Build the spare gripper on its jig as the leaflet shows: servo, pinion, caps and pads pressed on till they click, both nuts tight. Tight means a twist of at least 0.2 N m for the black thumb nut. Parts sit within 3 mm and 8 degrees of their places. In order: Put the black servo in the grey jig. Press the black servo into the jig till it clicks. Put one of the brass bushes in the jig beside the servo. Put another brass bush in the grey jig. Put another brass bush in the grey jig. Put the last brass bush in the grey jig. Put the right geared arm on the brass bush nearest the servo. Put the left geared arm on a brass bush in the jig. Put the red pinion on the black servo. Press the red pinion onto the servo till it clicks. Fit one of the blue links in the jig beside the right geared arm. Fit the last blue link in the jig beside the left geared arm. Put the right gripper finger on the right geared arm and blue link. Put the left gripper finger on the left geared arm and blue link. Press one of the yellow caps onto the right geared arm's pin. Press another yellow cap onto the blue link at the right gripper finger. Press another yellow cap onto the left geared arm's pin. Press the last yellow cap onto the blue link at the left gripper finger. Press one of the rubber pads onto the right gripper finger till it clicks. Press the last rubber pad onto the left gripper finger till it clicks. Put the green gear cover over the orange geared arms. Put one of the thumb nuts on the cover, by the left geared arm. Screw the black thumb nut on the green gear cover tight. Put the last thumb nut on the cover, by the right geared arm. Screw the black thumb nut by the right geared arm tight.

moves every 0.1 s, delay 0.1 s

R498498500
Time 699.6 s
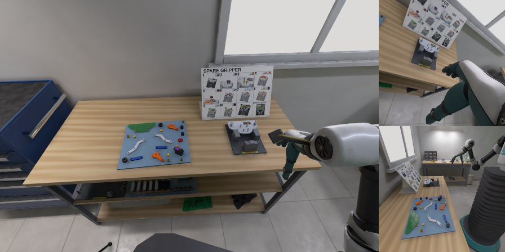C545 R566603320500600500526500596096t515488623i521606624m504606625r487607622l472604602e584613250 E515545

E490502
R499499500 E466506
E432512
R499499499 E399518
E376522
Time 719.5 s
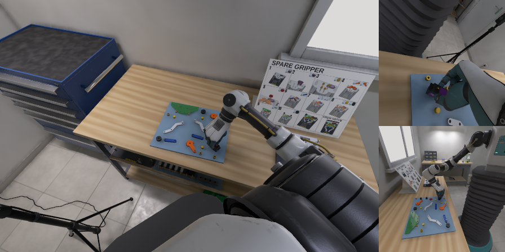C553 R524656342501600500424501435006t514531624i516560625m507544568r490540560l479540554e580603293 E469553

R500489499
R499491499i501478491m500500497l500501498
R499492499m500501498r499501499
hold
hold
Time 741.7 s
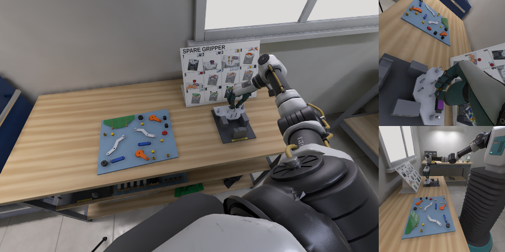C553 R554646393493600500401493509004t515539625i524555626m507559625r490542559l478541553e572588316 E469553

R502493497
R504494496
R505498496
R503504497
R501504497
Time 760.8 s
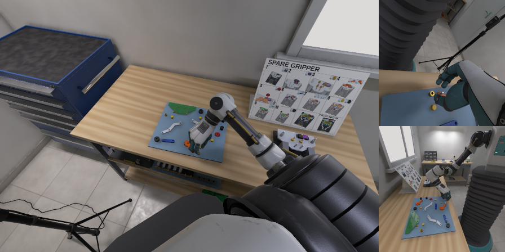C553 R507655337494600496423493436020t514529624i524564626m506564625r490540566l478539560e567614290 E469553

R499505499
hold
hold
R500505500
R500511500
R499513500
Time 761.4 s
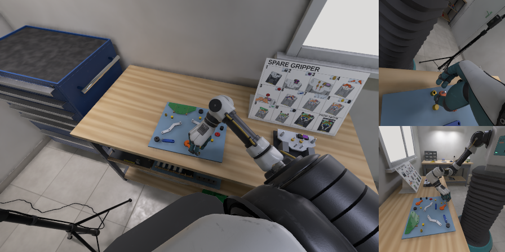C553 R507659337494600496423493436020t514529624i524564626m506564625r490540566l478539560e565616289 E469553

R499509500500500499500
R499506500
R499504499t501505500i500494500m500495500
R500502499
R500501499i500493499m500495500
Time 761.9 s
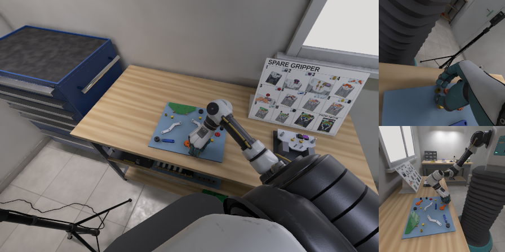C553 R507663337495600495423493436018t515530624i524563626m506563625r490540566l478539560e563617288 E469553

Rt500504500i499493499m500495500
Rm500495500
Rt500504500i500496500m500495500
Rt500502499i500500499m500499499
Rt501507498i499498499m500498498r500500498l500500499
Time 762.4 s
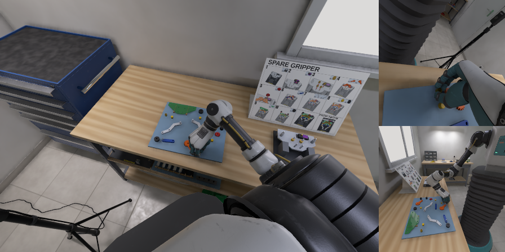C553 R507664337495600496423493436006t515535625i524554625m506557626r490540566l478539560e563617288 E469553

Rt501509497i499498499m500497498r500500497l501500497
R499495500i499497499
R499490499i499496499m499495498r500500497l501501497
R499480499t500507498r500500497l501501497
R500474499
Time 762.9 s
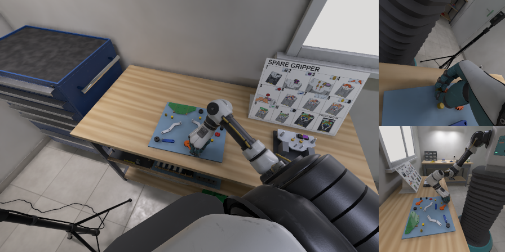C553 R507662337495600496423493436004t516537624i524555625m506557625r490540563l479539556e563617288 E469553

R499477500m500496498r500500497l500500498
R499486500
R499491500r500501497l500500498
R499492499
R499494499
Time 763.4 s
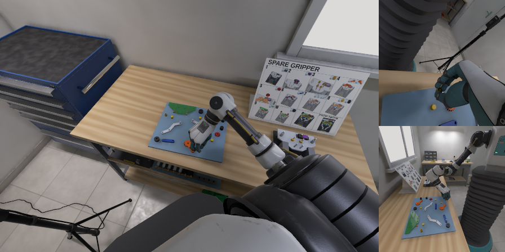C553 R507653337495600496423493436004t515536624i523554625m506556625r490541558l479540553e568613291 E469553

Rr499501499l500501499
hold
hold
Rr500501499l500501499 B500500497
B500500487
B500500474
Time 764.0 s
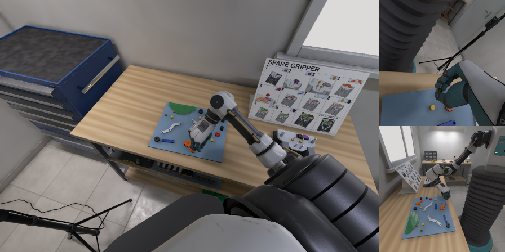C553 R507652337495600495423493436004t515536624i523554625m506556625r490542556l478541551e568613291 E469553

B500500459
B500500446
B500500436
B500500429
B500500423
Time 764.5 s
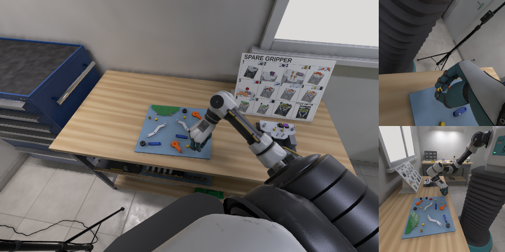C553 R507652337495600495423493436004t515536624i523554625m506556625r490542556l478542551e568613291 E469553

B500500421
B500500421
B500500425
Rt499507498i499496498m500497499r500501499 B500500431
B500500440
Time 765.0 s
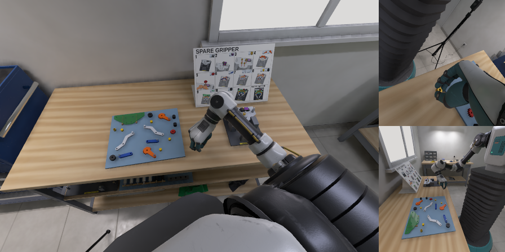C553 R507652337495600495423493436004t515536624i523554625m506556625r490542556l478542551e568613291 E469553

B500500452
B500500464
B500500479
hold
hold
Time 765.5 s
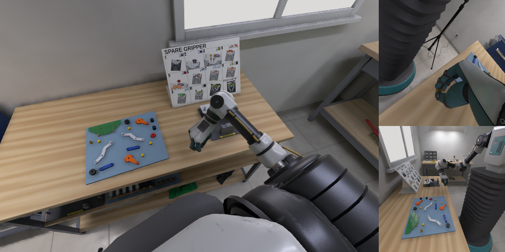C553 R507652337495600496423493436004t514536624i523554625m506557626r490543556l478542551e568613291 E469553

hold
R505495509500508500500 B500500500
R511490520500517500500
R519486531500525500500
R522485538500530500500
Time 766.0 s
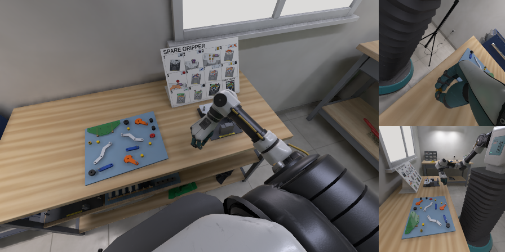C553 R510651341495600496417493445004t514536624i523554625m506557626r490543556l478542551e573609293 E469553

R523484541500533500500
R522485542500534500500
R522487541501534500500
R523489542501534500500
R523493541501534500500
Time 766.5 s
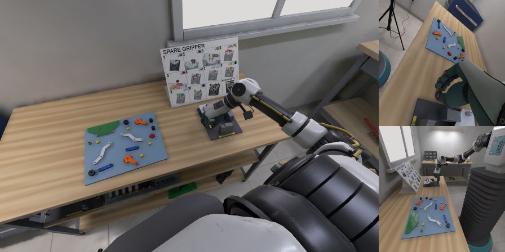C553 R522643363494600500400494503004t514536624i523554625m506557626r490543556l478542551e591587298 E469553

R523497541501534500500
R522501541501533500500
R522503541500533500500
R518507535500528500500
R513510526501521499500t501508497i500497499m500496498
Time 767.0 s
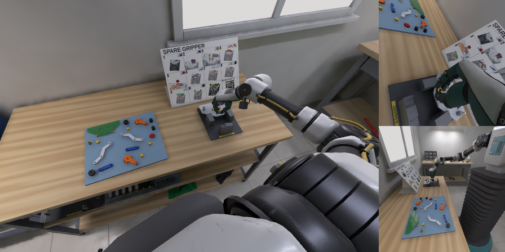C553 R534643384494600503418493557004t514536624i523554625m506557626r490543556l478542551e589588298 E469553

R506508513501512499500
R502503504
hold
hold
hold
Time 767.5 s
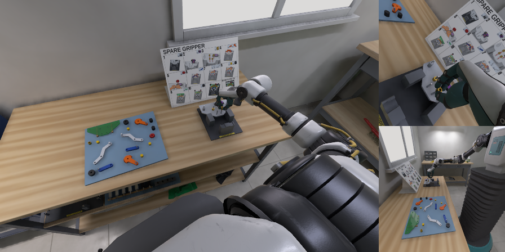C553 R537646390495600504427493568004t515536624i524554625m506557625r490543556l478542551e587592298 E469553

R499500499
R499501499
R499502499
R499503499
R499504499
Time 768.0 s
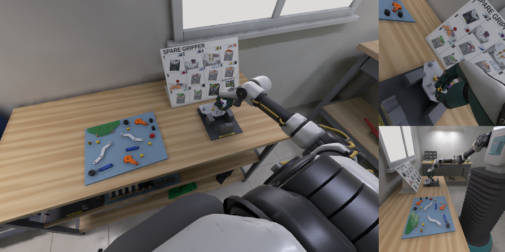C553 R537648390495600505427493568004t515536624i524554625m506557625r490543556l478542551e586594297 E469553

R500504499
R500504499t502507498m500495498
R499504499
R499504499
R499505498
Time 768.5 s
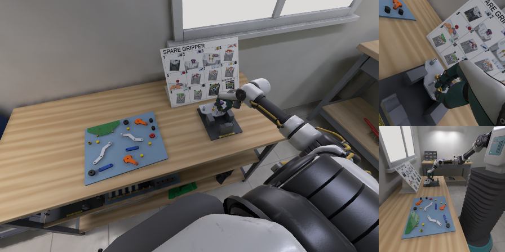C553 R537650390495600505427493568004t516536624i524554625m507556625r490543556l478542551e585596297 E469553

R499505498
R499504499
R499504499
R499504498
R499503498
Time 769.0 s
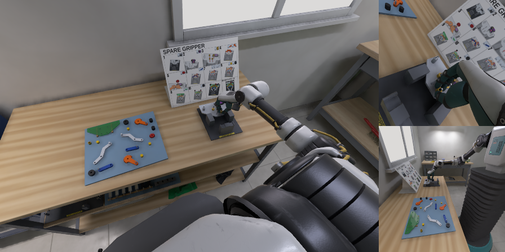C553 R537653390495600505427493568004t516536624i524554625m507556625r490543556l478542551e583597297 E469553

hold
hold
hold
R499500499t500504499i499498499m500498499
R499501499t500499500i500499500m500499500
R499500499t500498500i500502500m500502500
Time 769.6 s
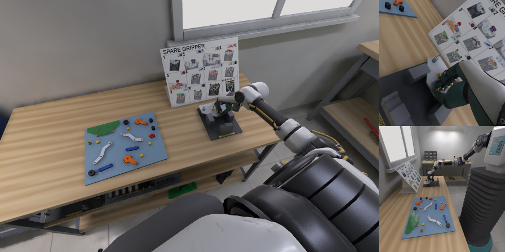C553 R537654390495600505427493568005t515536624i524554625m507557625r490543556l478542551e583598296 E469553

R499497499t500497500i500504500m500504500
R499489499
R499481499
R499477499t500501500
R498477498t500501500i500503500m500502500r500498504l500499503
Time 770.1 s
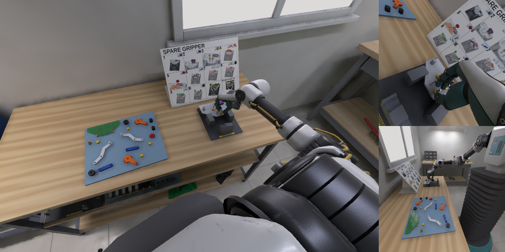C553 R537650390495600505427493568012t515533624i524558625m507561625r490543556l478542551e584596297 E469553

R490480492t500499500m500501500r500499503
R482484484t500496501i500505501m500503500r500498507l501498506
R476491479r500500504l500499504
R476496479t500497500i500503500r500500503l500500503
R483499486r500500502l500500502
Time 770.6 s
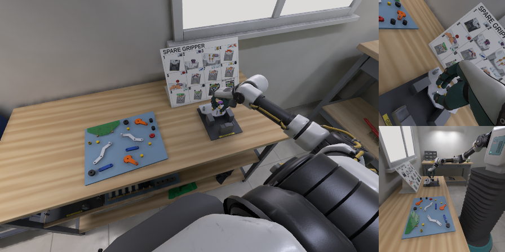C553 R530643384495600505427493568018t515530625i524563626m507564625r490541562l478540557e589592296 E469553

R493498494r500500502
Rr500500502
Rr500500502l501500501
hold
Rr500499501 B500500502
Rl500500501 B500500510
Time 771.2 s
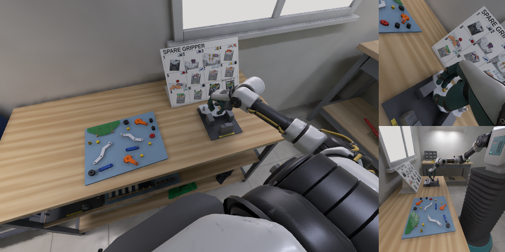C553 R527643381495600505427493568020t515529624i524564625m507564625r490541565l479539559e588593294 E469553

B500500521
B500500534
B500500545
B500500555
B500500563
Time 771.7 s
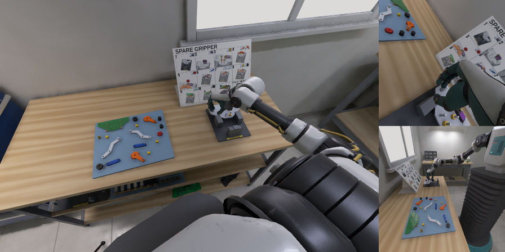C553 R527643381495600505427493568020t515529624i524564625m507564625r490540566l479539560e588593294 E469553

B500500570
B500500577
B500500580
B500500584
B500500584
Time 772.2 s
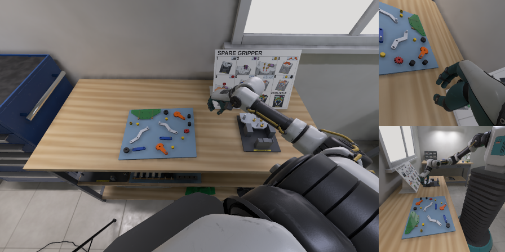C553 R527643381495600504427493568020t515529624i524564625m507564625r490540566l479539560e586593297 E469553

B500500583
B500500579
B500500575
B500500568
B500500561
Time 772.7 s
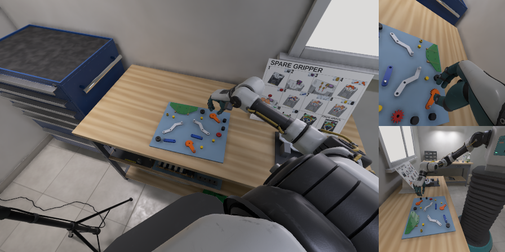C553 R527643381495600504427493568020t515529624i524564625m507564625r490540566l479539560e588594294 E469553

B500500551
B500500541
B500500530
B500500518
hold
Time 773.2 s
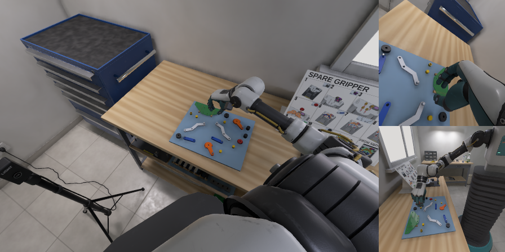C553 R527643381495600504427493568020t515529624i524564625m507564625r490540566l479539560e588594294 E469553

hold
hold
hold
hold
R490502505500504500500
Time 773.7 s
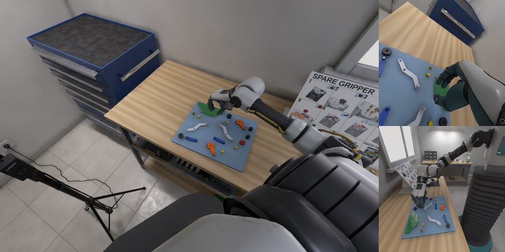C553 R527643381495600505427493568020t515529624i524564625m507564625r490540566l479539560e588593294 E469553

R479507511500508500500
R467512518500512500500
R462516521501515499500
R459520522501516500500
R460522521500515500500
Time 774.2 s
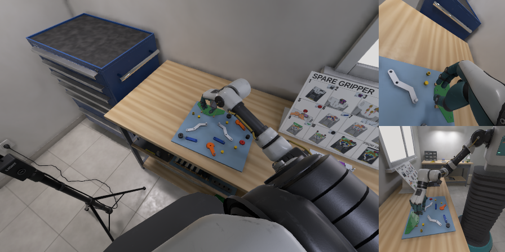C553 R515649389496600505440493580020t515529624i524564625m507564625r490540566l479539560e559615295 E469553

R467520518500513499500
R475516513501510499500
R486509507501506499500
hold
hold
